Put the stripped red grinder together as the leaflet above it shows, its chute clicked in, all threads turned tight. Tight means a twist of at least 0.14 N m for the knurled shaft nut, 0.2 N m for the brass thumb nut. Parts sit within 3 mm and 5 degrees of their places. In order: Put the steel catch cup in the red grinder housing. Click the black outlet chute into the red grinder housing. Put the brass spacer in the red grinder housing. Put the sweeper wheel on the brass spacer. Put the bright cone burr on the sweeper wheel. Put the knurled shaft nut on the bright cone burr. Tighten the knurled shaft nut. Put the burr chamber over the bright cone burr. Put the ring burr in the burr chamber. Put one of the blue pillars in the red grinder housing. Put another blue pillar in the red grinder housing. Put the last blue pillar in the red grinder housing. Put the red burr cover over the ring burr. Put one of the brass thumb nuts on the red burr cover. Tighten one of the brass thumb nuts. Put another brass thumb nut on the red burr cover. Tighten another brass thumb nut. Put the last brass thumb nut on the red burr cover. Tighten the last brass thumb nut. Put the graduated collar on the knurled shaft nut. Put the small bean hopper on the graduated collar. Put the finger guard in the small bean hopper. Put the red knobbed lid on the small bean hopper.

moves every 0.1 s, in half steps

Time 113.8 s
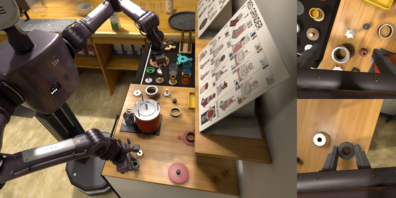C549 R468704330536593506518500402033e386605290 L507668445517598502510500400110e450593502

R483440537
R478438557
R473442571e514466518
R474446580e523466525
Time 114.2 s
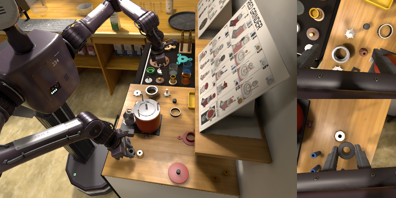C549 R464692342537593506517500402033e387599292 L507668445517598502510500400110e450593502

R477450583e529470529
R480454584e536472535
R481458587e541474542
R487462590e544474551
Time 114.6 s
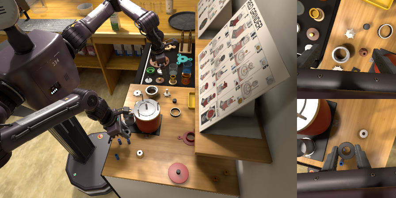C549 R460681361537593506517500402033e394592299 L507668445517598502510500400110e450593502

R489468591e547478559
R494472593e549480562
R496476592e549484567
R497482583e541488565
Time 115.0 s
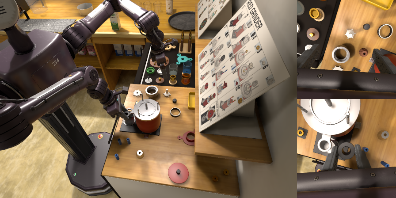C549 R459675381536593506517500402033e405587313 L507668445517598502510500400110e450592502

R498488574
R498504553
R498522531
R496526512
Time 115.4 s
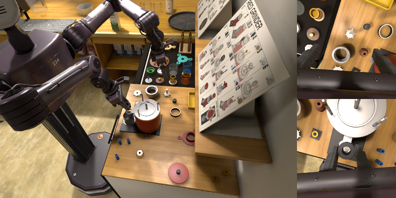C549 R459677394536593506517500402033e411587323 L507668445517598502510500400110e450592502

R496520501
R496510500
R497502499
hold
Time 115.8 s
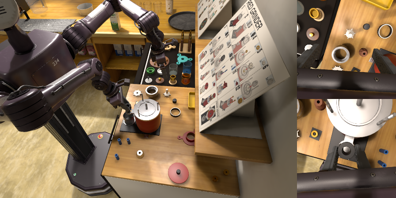C549 R459680394536593507518500402033e412589324 L507668445517598502510500400110e450592502

hold
hold
hold
R497498497
hold
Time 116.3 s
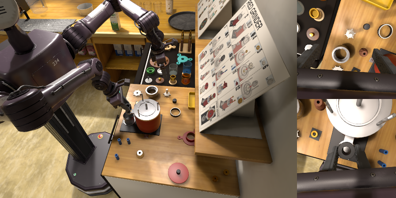C549 R459680394536593506518500402033e412589324 L507668445517598502510500400110e450592502

hold
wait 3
R498500501
hold
R497502499
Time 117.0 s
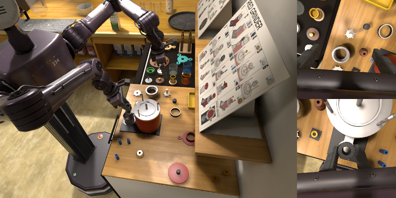C549 R459680394536593506518500402033e412589324 L507668445517598502510500400110e450593502

R497506499
R496508500
R496506500
R497506499
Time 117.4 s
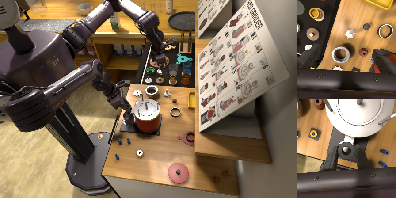C549 R459681394536593506518500402033e412590324 L507668445517598502510500400110e450593502

R497504499
R497508499
R497514499
R497498499500500500500
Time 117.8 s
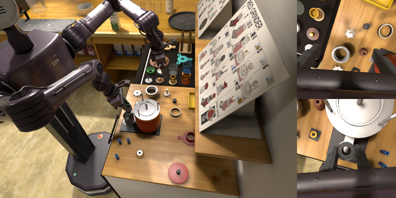C549 R459681394537593506518500402033e413590324 L507668445517598502510500400110e450592502

hold
hold
hold
hold
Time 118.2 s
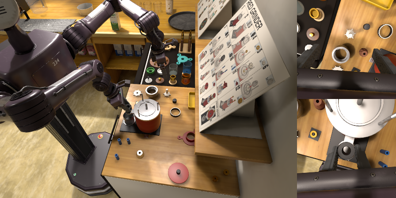C549 R459681394536593506518500402033e413590324 L507668445517598502510500400110e450593502

R497498499
R497498499
R497494499
R497490499
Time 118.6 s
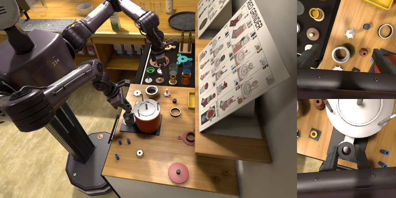C549 R459681394537593506518500402033e412590324 L507668445517598502510500400110e450593502

R497486499
R496486500
R496490500
hold
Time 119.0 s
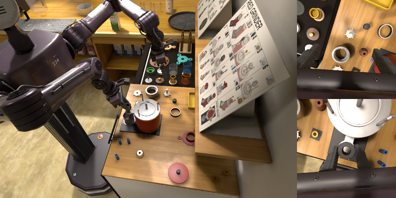C549 R459679394537593506518500402033e412589324 L507668445517598502510500400110e450592502

R497502499
R497506499
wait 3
R497500499
hold
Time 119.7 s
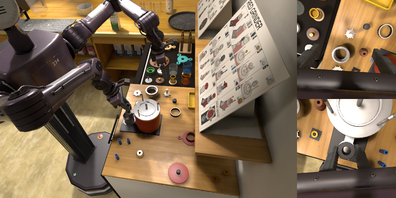C549 R459680394537593506518500402033e412589324 L507668445517598502510500400110e450592502

R497504499
R497506499
R497508499
R497506499
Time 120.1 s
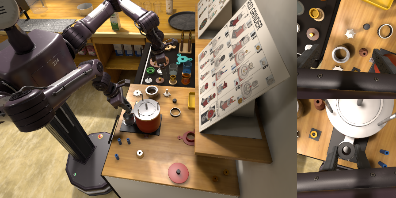C549 R459681394536593506518500402033e413590324 L507668445517598502510500400110e450592502

R497504499502500499500
R497504499
R497508499
R497514499
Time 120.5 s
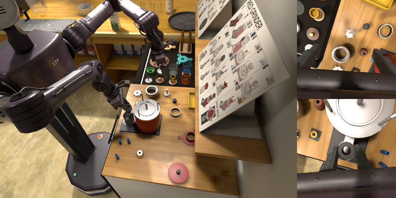C549 R459681394537593507518500402033e413590324 L507668445517598502510500400110e450592502

R497498499
hold
hold
hold
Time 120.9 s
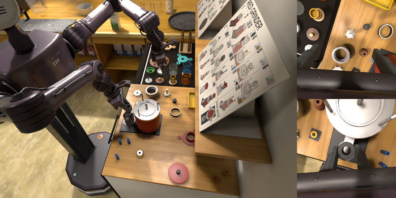C549 R460682394536593507518501402033e412590324 L507668445517598502510500400110e450593502

hold
hold
R497502499
R499504498
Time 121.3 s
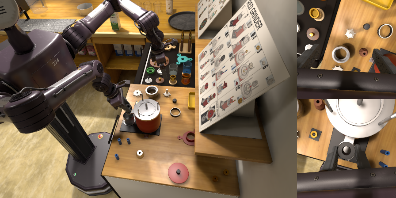C549 R459681394537593507518501402033e412590324 L507668445517598502510500400110e450592502

R500504500
R498504501
R496504501
R494504502500500500500
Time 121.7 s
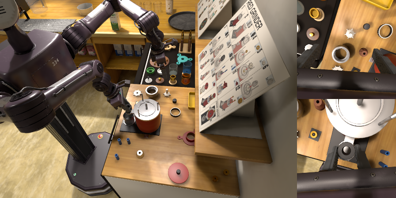C549 R460681394537593507518500402033e413590324 L507668445517598502510500400110e450592502

R494504500
R493504499
R492504497
R494504496
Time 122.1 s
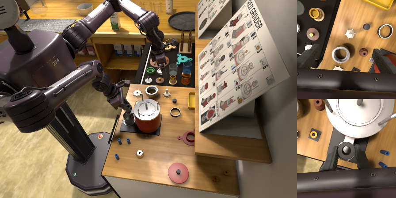C549 R459681394537592507517500402033e413590324 L507668445517598502510500400110e450593502

R496504495
R498504494
R499504496498500501500
R499504498
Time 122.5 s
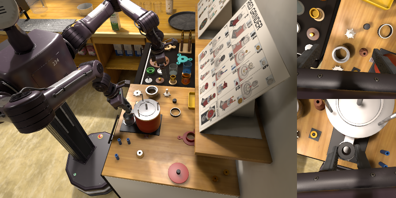C549 R459681394537593507518500402033e413590324 L507668445517598502510500400110e450592502

hold
R497504499
hold
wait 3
R496508500
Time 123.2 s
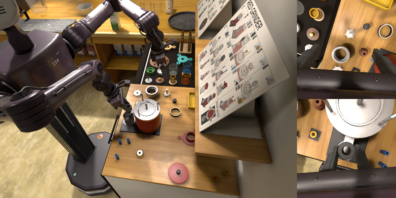C549 R459681394537593506518499402033e413590324 L507668445517598502510500400110e450592501

R497510499
R497514499
R497518499
R499500498500500500500
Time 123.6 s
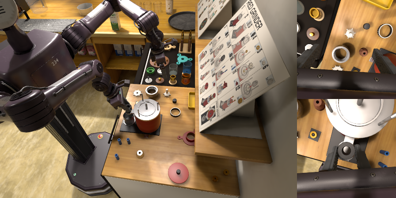C549 R459681394538592506518499402033e413590324 L507668445518598502510500400110e450592501

R497500499501500502500
hold
hold
hold
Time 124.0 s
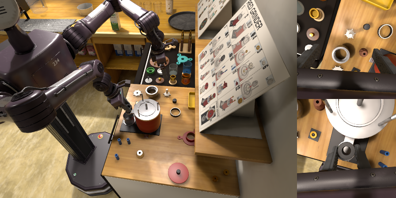C549 R460682394537593506518500402033e413590324 L507668445517598502510500400110e450593502

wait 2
R495502498
hold
R495504498
R495506498501500502500
hold
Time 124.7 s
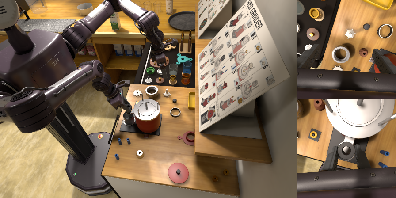C549 R460682394537593507518500402033e413591324 L507668445517598502510500400110e450592502

hold
hold
R494504500
hold
R496506500
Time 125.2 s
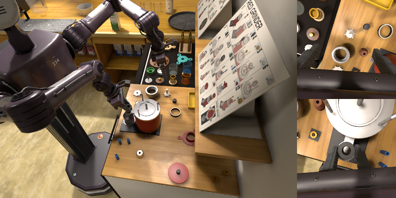C549 R460682394537593506518500402033e413591324 L507668445517598502510500400110e450592502

hold
R497504497
R495504498
R494506496
hold
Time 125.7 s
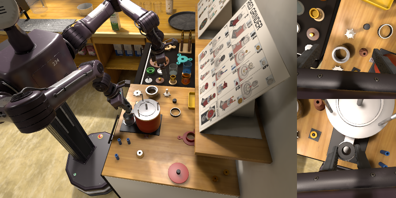C549 R460682394537593507518500402033e413591324 L507668445517598502510500400110e450592502

R492506497
R490504497
R490506497
R489506500
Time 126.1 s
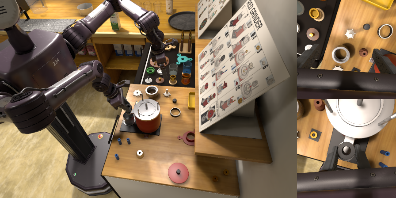C549 R460682394538592507518500402033e413591323 L507668445517598502510500400110e450592502

hold
R490506502
R491506504
hold
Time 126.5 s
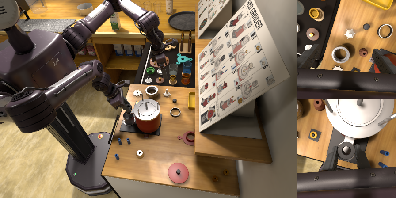C549 R460682394538592506517499402033e413591324 L507668445517598502510500400110e450593502

R493504505
hold
R495506504
R497504503
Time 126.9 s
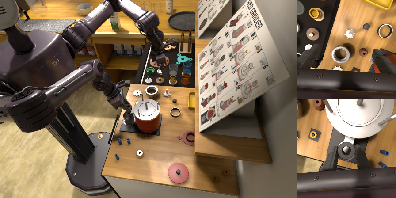C549 R460682394537593506517499402033e413591325 L507668445517598502510500400110e450593502

hold
R499506503
R498504501
R499504498
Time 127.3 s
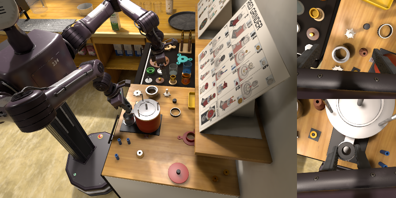C549 R460682394536593506518500402033e413591324 L507668445517598502510500400110e450593502

R499504496
R499506496
R498506494
R495504493
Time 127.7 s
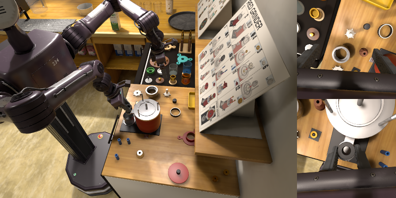C549 R460682394537593507518501402033e413591324 L507668445517598502510500400110e450592502

R494506491
R494506491
R493506492
R491506493
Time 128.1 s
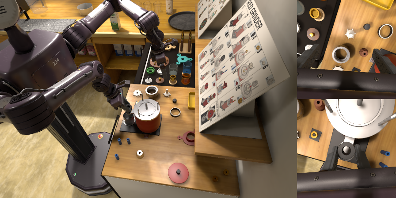C549 R460682394537592508518501402033e412591323 L507668445517598502510500400110e450592502

R488506492
R487506494
hold
R485506495
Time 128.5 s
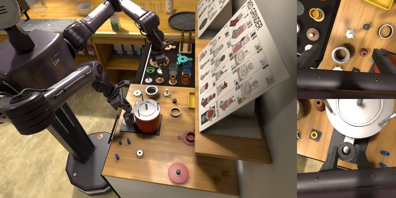C549 R460682394538592508518501402033e412591322 L507668445517598502510500400110e450592502

R484506498
R485506500
R487508501498498505500
R490508502
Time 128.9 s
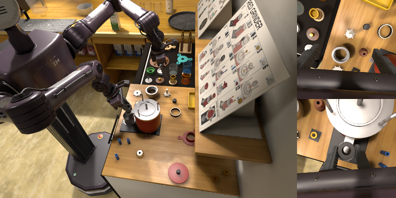C549 R460681394538592507518500402033e412591323 L507668445517598502510500400110e450592502

R494506502
R496506501
R498506501
R498506501501500502500
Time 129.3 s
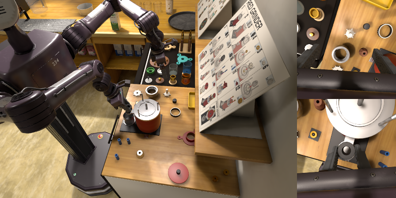C549 R460682394537593506518500402033e413591324 L507668445517598502510500400110e450593502

R500506500
R500506500502502499500
R498504501
R499504503
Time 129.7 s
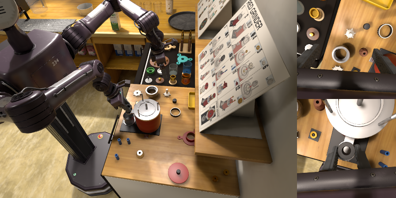C549 R460682394537593506517500402033e413591324 L507668445517598502510500400110e450593501

R501504504
R504504505
R499502503500500500500
R496500500
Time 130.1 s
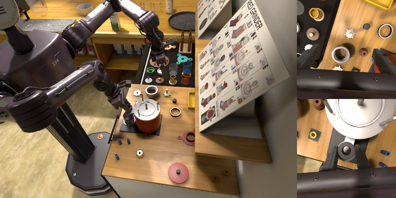C549 R460682394536593506517499401033e413591325 L507668445517598502510500400110e450593502

R496502500500500500500
R496502500499500503500
R496502500
R496504500498500501500
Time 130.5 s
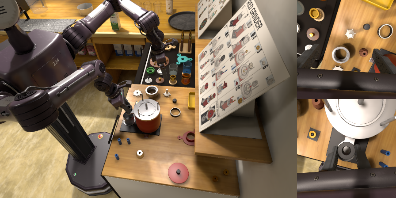C549 R460683394535593505517499401033e414592325 L507668445517598502510500400110e450593502

R496506500
R497506497
R497504497499502503500
R497504497
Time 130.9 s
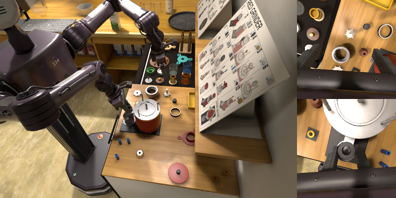C549 R460685394534594504516498401033e414592326 L507668445517598502510500400110e450593502

R496506500
R497506499
R497506497
hold
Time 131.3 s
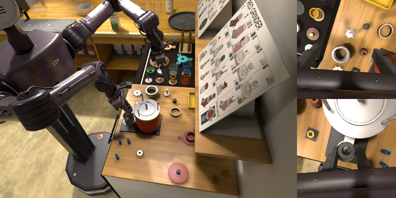C549 R460685394535594504516498401033e415592326 L507668445517598502510500400110e450592502

R497508497
hold
R497506499498500501500
R497504499
R497498499500500500500
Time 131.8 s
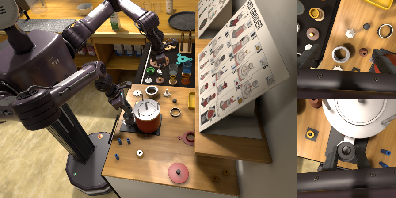C549 R460685394535593503516497401033e415592327 L507668445517598502510500400110e450592501

hold
R497500499
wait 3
R497504499
R497510499
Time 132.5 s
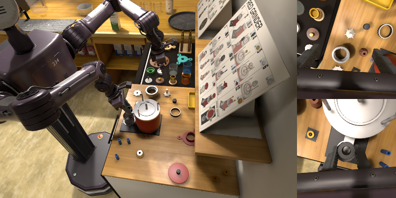C549 R460685394536593504516498401033e415592326 L507668445517598502510500400110e450592502

R497512499
R497514499501500502500
hold
R497516499
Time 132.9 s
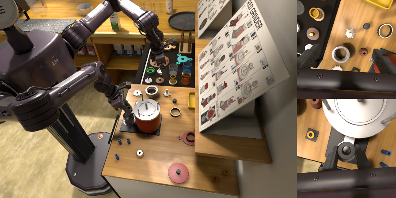C549 R460685394537593504516498401033e415593326 L507668445517598502510500400110e450592501

R497518499501500504500
hold
hold
R498518501
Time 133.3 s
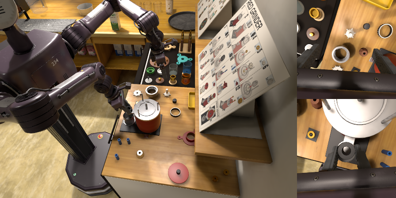C549 R460685394537593505516499401033e414593325 L507668445517598502510500400110e450593501

hold
R500516500
R500512500501500502500
R500508500
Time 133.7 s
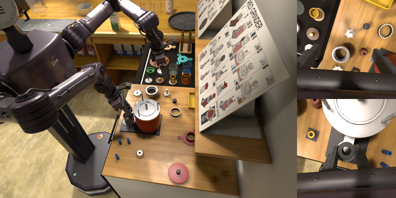C549 R460685394536593506516500401033e414593325 L507668445517598502510500400110e450593501

R500504500
R498500501
R498498501501500502500
R498496501
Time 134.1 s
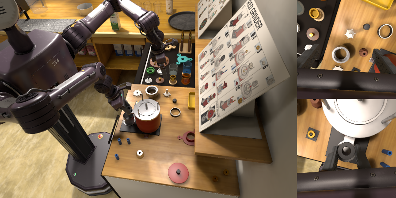C549 R460685394535593506516500401033e414593325 L507668445517598502510500400110e450593502

hold
R501494502
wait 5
R497498499500500500500
hold
hold
hold
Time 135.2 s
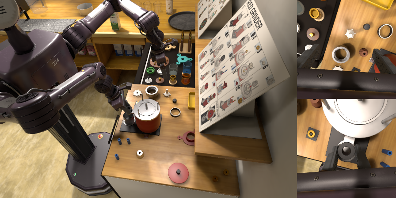C549 R460685394535593506516500401033e414593325 L507668445517598502510500400110e450593502

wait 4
R497498499500500500510
hold
hold
hold
